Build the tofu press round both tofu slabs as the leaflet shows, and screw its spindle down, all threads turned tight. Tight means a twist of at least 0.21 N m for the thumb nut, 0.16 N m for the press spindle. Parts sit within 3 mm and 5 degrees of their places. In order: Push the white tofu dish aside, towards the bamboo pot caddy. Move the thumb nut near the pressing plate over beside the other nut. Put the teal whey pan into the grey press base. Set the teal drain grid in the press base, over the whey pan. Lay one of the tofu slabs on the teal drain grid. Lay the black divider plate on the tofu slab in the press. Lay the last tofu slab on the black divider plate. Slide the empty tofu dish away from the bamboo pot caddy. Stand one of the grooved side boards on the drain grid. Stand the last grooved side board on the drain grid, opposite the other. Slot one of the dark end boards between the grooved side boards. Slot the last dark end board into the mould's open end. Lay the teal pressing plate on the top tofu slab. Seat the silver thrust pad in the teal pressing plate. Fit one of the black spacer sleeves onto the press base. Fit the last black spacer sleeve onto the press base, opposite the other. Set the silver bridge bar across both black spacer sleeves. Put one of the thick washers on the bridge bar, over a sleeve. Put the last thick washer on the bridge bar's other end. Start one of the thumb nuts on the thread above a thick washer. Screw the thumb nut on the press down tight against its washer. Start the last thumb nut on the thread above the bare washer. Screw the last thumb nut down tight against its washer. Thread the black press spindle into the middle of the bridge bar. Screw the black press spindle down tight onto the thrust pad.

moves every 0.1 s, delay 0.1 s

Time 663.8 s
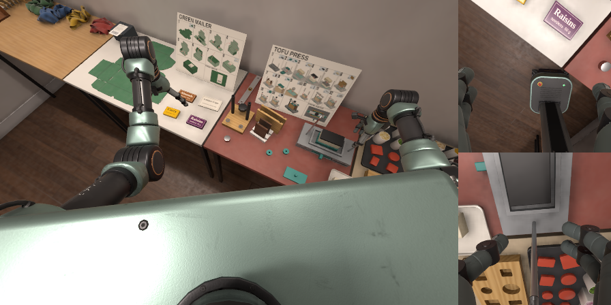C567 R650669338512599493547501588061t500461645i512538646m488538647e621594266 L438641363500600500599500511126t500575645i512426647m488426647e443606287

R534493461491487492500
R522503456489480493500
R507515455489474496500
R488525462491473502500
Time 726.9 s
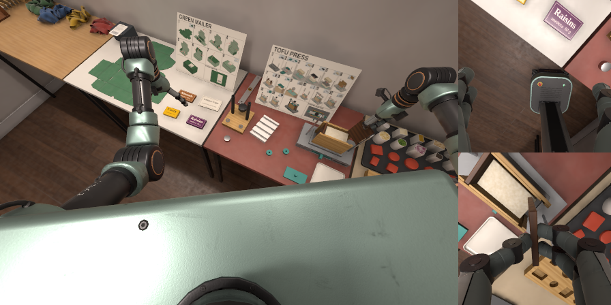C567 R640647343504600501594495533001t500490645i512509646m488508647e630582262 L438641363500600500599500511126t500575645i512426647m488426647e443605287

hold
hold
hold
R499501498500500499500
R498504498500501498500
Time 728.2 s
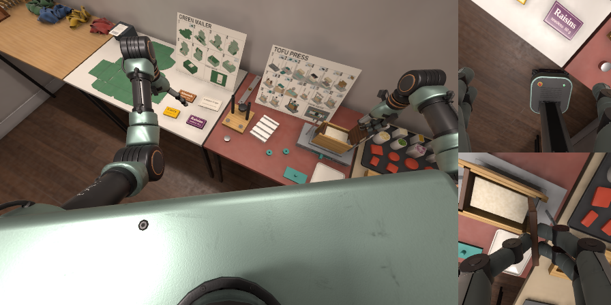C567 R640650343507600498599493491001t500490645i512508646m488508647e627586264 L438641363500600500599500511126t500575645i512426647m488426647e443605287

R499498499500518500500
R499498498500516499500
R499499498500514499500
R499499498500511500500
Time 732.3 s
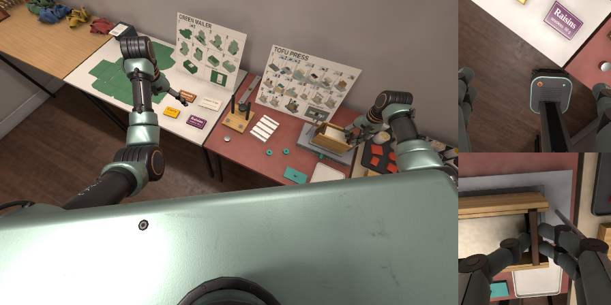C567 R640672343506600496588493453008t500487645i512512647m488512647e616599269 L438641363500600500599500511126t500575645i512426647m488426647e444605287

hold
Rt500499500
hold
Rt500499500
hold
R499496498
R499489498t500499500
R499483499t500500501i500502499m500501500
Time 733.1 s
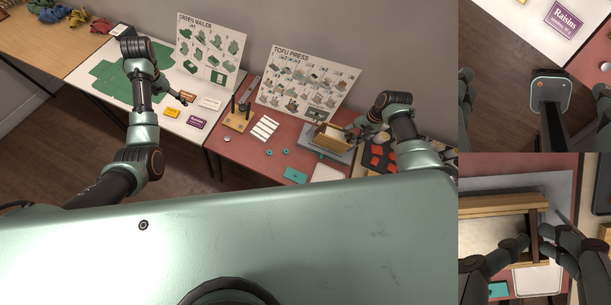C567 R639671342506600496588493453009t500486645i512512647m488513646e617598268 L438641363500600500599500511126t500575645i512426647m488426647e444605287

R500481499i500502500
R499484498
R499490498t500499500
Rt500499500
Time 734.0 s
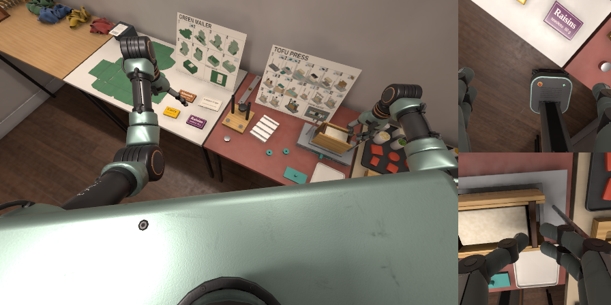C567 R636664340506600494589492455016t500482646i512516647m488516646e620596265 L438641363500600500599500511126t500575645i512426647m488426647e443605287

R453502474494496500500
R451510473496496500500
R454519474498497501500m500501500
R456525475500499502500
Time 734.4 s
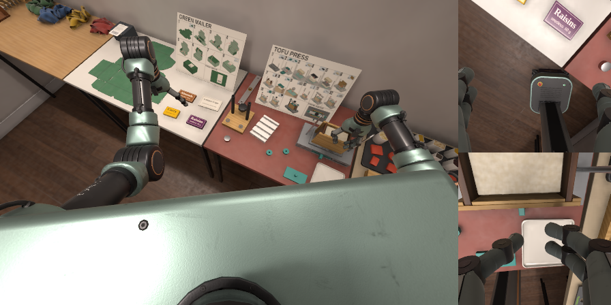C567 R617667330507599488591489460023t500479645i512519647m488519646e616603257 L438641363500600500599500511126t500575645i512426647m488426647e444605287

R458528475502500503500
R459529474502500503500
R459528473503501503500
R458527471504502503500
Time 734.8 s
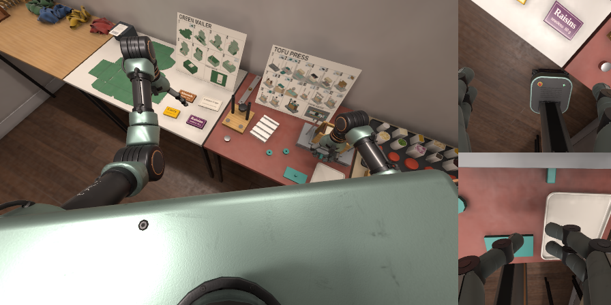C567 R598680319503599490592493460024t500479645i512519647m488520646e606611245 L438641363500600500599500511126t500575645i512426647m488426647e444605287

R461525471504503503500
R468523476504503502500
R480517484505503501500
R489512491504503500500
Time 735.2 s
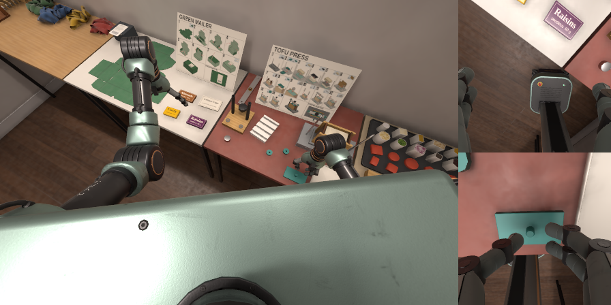C566 R584691309500600496590499456024t500479645i512519647m488520646e597616234 L438641364500600500599500511126t500575645i512426647m488426647e444605288

R496508496503502499500
R499504498
hold
hold
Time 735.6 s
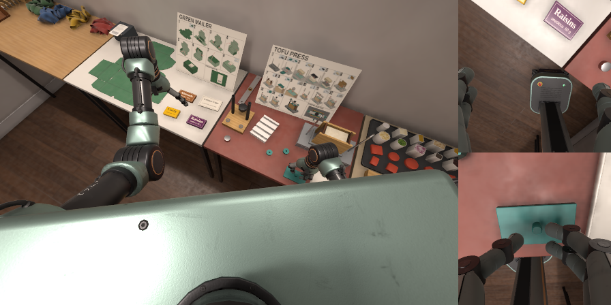C567 R582694308500600500589500454024t500479645i512519647m488520646e595617231 L438641364500600500599500511126t500575645i512426647m488426647e444605287

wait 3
R500500500
hold
R500499500
hold
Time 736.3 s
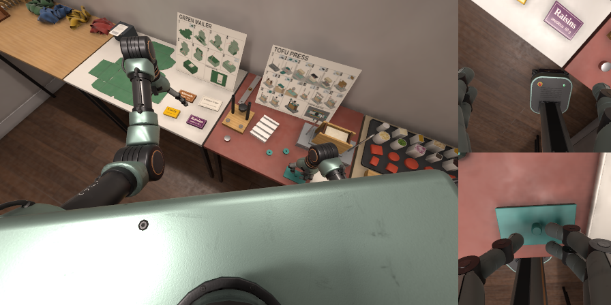C567 R582694308500600500589500454024t500479645i512519647m488520646e595617232 L438641364500600500599500511126t500575645i512426647m488426647e444605287

hold
R500503499
R499507499
R499510499
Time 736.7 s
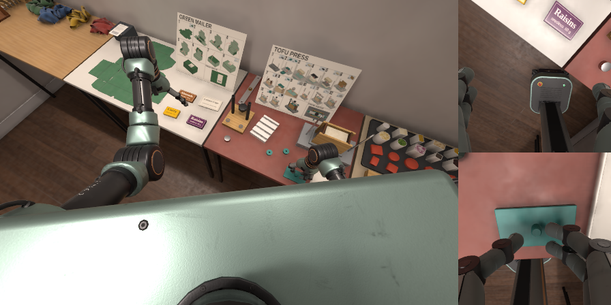C567 R582696308500600500589500454024t500479645i512519647m488520646e594617232 L438641364500600500599500511126t500575645i512426647m488426647e444605288

R499511499
R499509499501500500500
R500506499
hold
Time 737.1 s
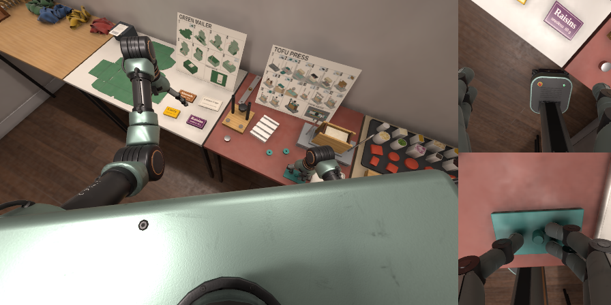C567 R582700308500600500589500454024t500479645i512519647m488520646e592618232 L438641364500600500599500511126t500575645i512426647m488426647e444605287

R500500499
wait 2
Rt500505500i500495500m500495500
hold
Rt500505500i500495500
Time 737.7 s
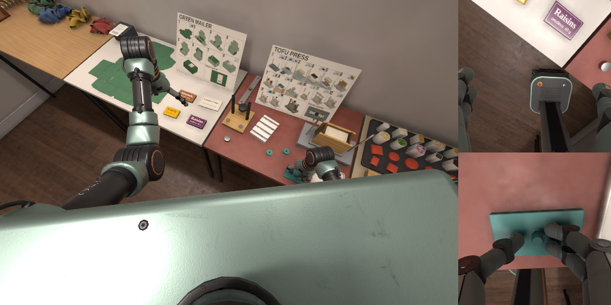C567 R582700308500600500589500454018t500482645i512517647m488517646e592618232 L438641364500600500599500511126t500575645i512426647m488426647e444605288

Rt500505500i500495500m500495500
Rt500505500i500495500m500495500
Rt500505500
Rt500506497i500495498m500496498
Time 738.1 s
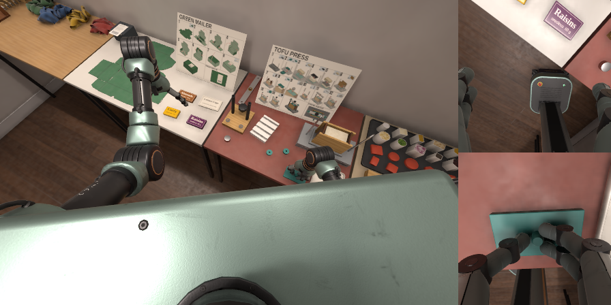C567 R582700308500600500589500454008t500488645i512512647m488512647e592618232 L438641364500600500599500511126t500575645i512426647m488426647e444605288

Rt500517491i500487494m500487494
Rt500523487i500481491m500482491
Rt500519490i500485493m500485493
Rt500517491m500486494
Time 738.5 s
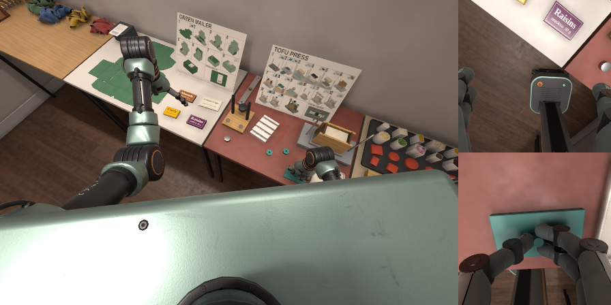C567 R582701308500600500589500454000t500492643i512507645m488510645e592618232 L438641364500600500599500511126t500575645i512426647m488426647e444605287

Rt500515492i500489495m500487495
Rm500488495
R499495499t500514493i500490495
R500489499t500513494i500491496m500489496
R503478502499499500500
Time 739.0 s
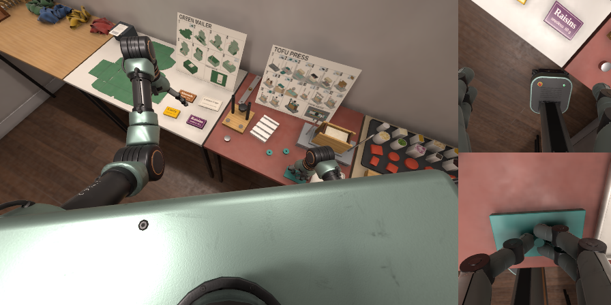C567 R582699308500600500589500454000t500492644i512507645m488510645e593618232 L438641364500600500599500511126t500575645i512426647m488426647e444605287

R508466509498496499500t500512494
R514460518499494499500i500492496m500490496
R520461525499495499500t500511495i500492497
R525462530499496498500t500510495i500493497m500491496
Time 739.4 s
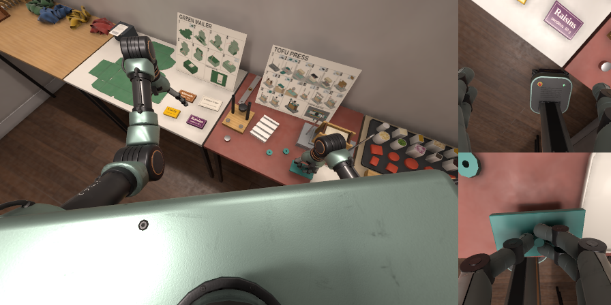C567 R588683316502600499592498460000t500492644i512507645m488510646e603613239 L438641364500600500599500511126t500575645i512426647m488426647e444605288

R527463531499497498500
R529465531i500493497m500492497
R530467529499499499500t500509496
R533470529499500498500i500494497
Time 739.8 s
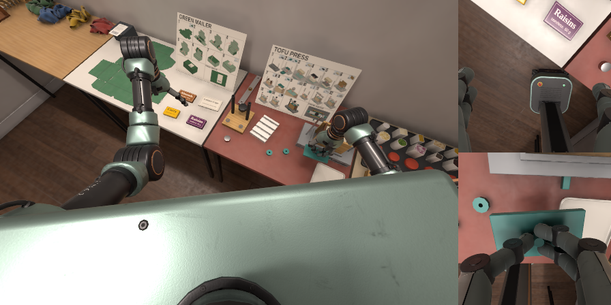C567 R601668329504600497593496463000t500491644i512508645m488510646e613606252 L438641363500600500599500511126t500575645i512426647m488426647e444605287

R536475530500502499500
R538482532501503499500
R540491532503504499500t500508496
R537499528503504500500m500493497
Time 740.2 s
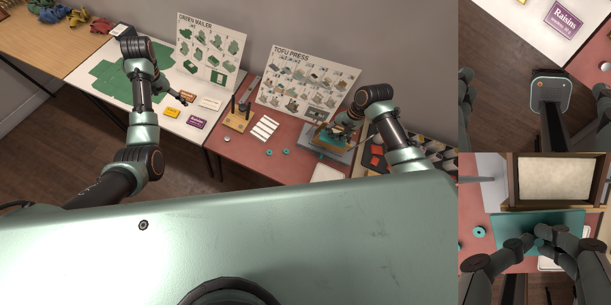C567 R618661343505600498591495459001t500491644i512508645m488510646e616601264 L438641363500600500599500511126t500575645i512426647m488426647e444605287

R527506520503504501500i500494498
R516508511
R507506504500501500500t500509496m500491497
R501503500499501500500
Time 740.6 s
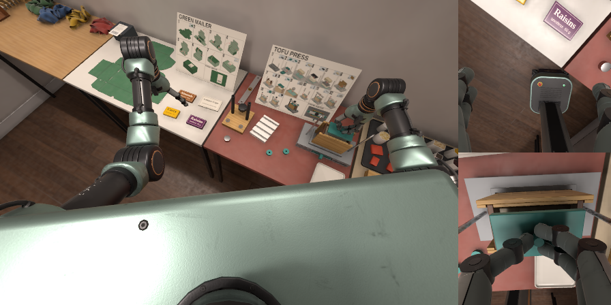C567 R626664350503600499590497456001t500491644i512508646m488510646e613600271 L438641363500600500599500511126t500575645i512426647m488426647e443606287

hold
hold
Rt500508496m500492497
R499499499t500508497
Ri500495498m500493497
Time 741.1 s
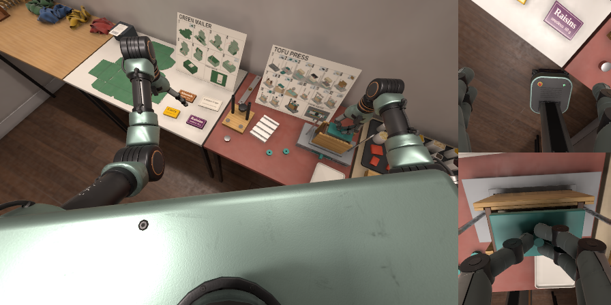C567 R626665350503600499589497455001t500491644i512508646m488510646e613601271 L438641363500600500599500511126t500575645i512426647m488426647e444605287

Rt500507497
Rm500494498
Rt500506497i500496498
R499497498m500495498
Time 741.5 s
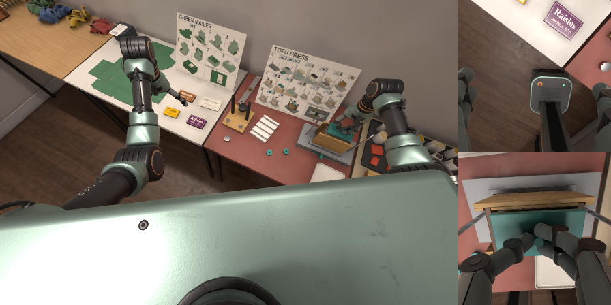C567 R626665350503600499589497455001t500491644i512508646m488510646e613601271 L438641363500600500599500511126t500575645i512426647m488426647e444605287

Rt500505498i500497499
hold
hold
R498499499503500500500i500496498
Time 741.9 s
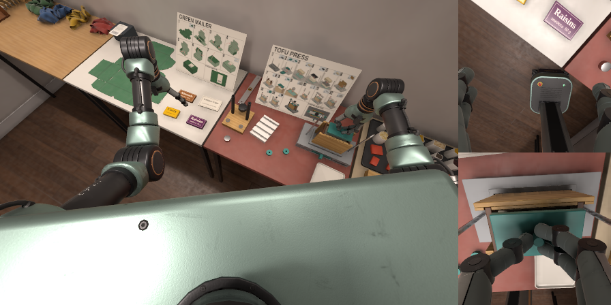C567 R626664350503600499589497455002t500491645i512508646m488510646e613601271 L438641363500600500599500511126t500575645i512426647m488426647e444605287

R497501499506500499500
R498502498507500498500
R498502497506499498500
R499502497504500499500
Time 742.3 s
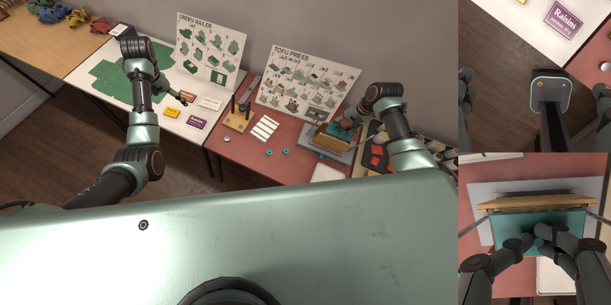C567 R626666350505600507589499455002t500490645i512508646m488510646e616600266 L438641363500600500599500511126t500575645i512426647m488426647e444605287

R499502499
R498502498500500500500
R497501497
R499500497497500501500
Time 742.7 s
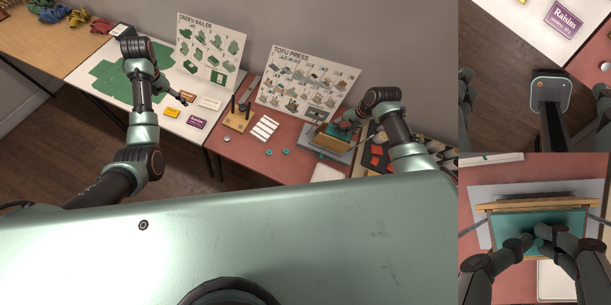C567 R626667349505599509589499455002t500490645i512508646m488510646e615601265 L438641363500600500599500511126t500575645i512426647m488426647e443605287

R501500500492500503500
R500502502491500504500
R499503502494500503500
R500502500497500502500
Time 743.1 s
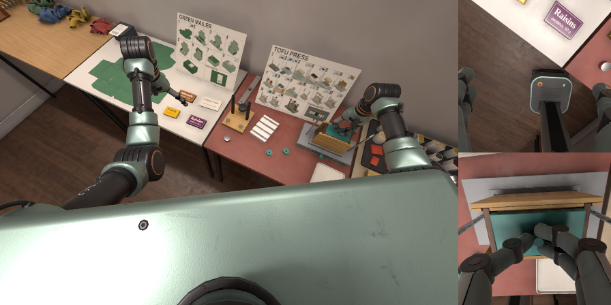C567 R626668350501600499589499455002t500490645i512508646m488510646e611602273 L438641363500600500599500511126t500575645i512426647m488426647e444605287

R499501499
R499500498
hold
R500498498500500499500
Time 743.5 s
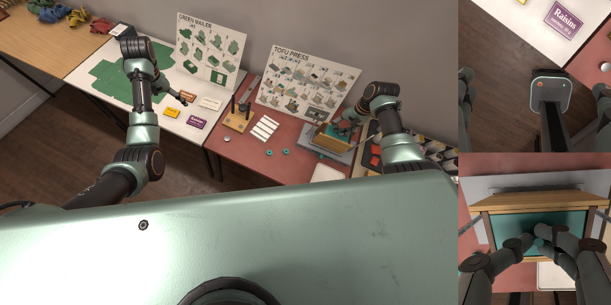C567 R626670350499600497589500455002t500490645i512508646m488510646e610602274 L438641363500600500599500511126t500575645i512426647m488426647e444606287

hold
hold
R499499499t500503498i500499499m500497498
Rt500493500i500509501m500506500
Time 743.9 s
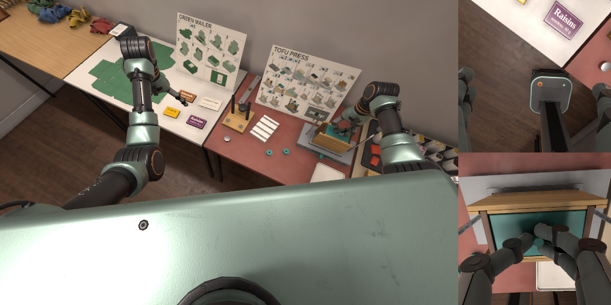C567 R626669350500600497589499455002t500490645i512508646m488510646e610602274 L438641363500600500599500511126t500575645i512426647m488426647e444605287

Rt500481501i500519501m500517501
Rt500478501i500522501m500520501
Rt500481501i500521500m500518500
Rt500487500i500513500m500509500
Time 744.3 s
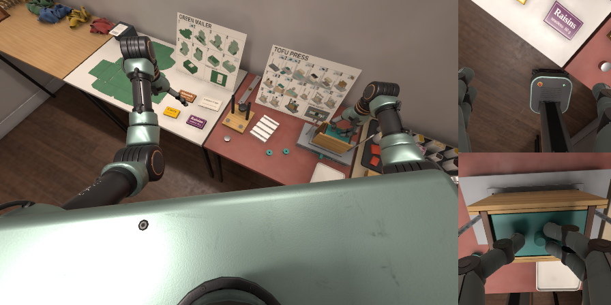C567 R626669350500600497589499455036t500473645i512525646m488526647e610602274 L438641363500600500599500511126t500575645i512426647m488426647e444606287

Ri500505500m500503500
Ri500499500
Rt500500499i500499500m500498500
Rt500511498i500493499m500493498
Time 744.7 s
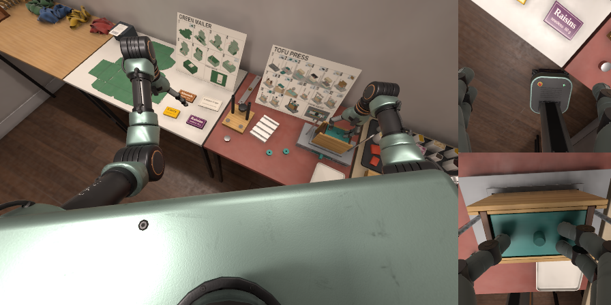C567 R626670350500600497589499455051t500464645i512532646m488531647e610602274 L438641363500600500599500511126t500575645i512426647m488426647e444605287

Rt500519496i500488498m500486497
Rt500523495i500484497m500484496
R499495499t500495502i500503501m500505501
R499488498
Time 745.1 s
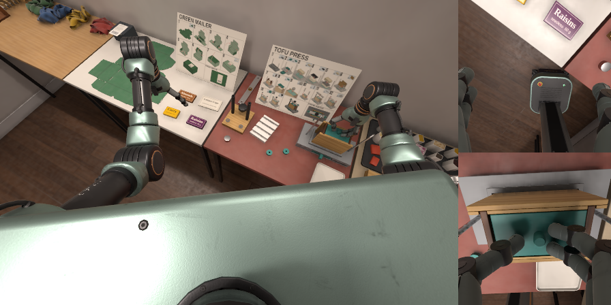C567 R626669350500600497589499455020t500483642i512521644m488519644e611602274 L438641363500600500599500511126t500575645i512426647m488426647e444605287

R495481497501501500500
R487476497504502500500m500506501
R474480492503501499500
R460491485499500498500i500501500
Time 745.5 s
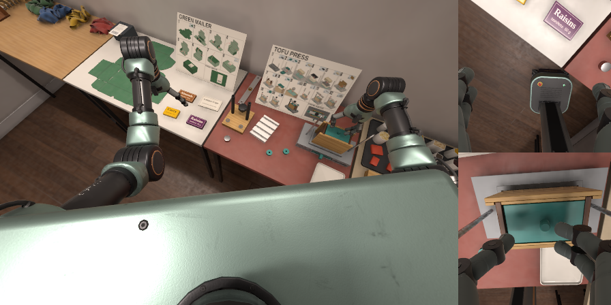C567 R620661349501600500589500454045t500468645i512530646m488531646e614600269 L438641363500600500599500511126t500575645i512426647m488426647e443606287

R451501481498500497500
R450509481501498498500
R452516486504497499500
R453522492506497500500
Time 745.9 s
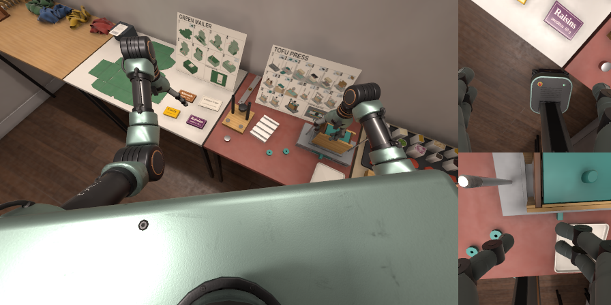C567 R600665342504600502590497456046t500468645i512531646m488531647e607610261 L438641363500600500599500511126t500575645i512426647m488426647e444605287

R457527501504497501500
R460530508499496503500
R465528511496496503500
R472522509496496502500
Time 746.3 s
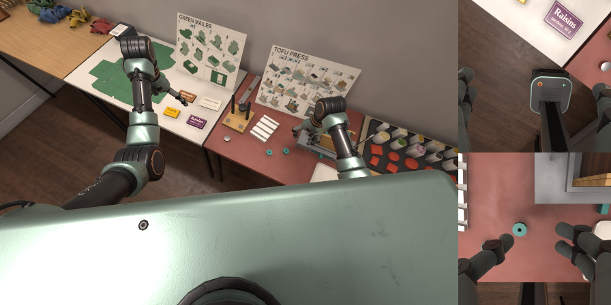C567 R583678345501600502592500461046t500468645i512531646m488531647e588619264 L438641364500600500599500511126t500575645i512426647m488426647e444605287

R482513505497497501500
R493504501
hold
hold
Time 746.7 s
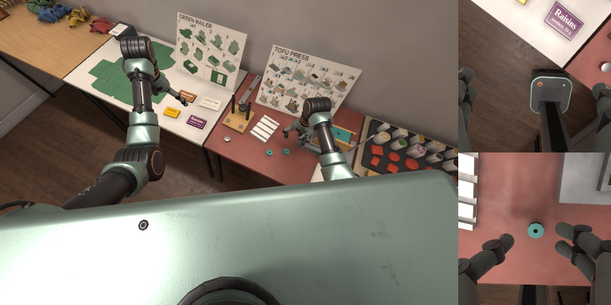C567 R578681346500600499593500463046t500468645i512531646m488531647e583620266 L438641363500600500599500511126t500575645i512426647m488426647e444606287

R500499498
hold
hold
R499500500
